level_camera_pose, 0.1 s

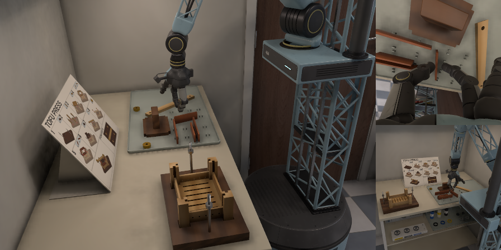R -65 594 1277, -3 100 7, -39 -8 92, 14, tips 0 -20 175, 30 125 157, 0 18 178, -30 124 157. Camera 687, -2 48 88, 100 4 0
R484649569497600507461492592014t500500500i500500500m500500500r500500500

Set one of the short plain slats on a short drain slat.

Rm500499500
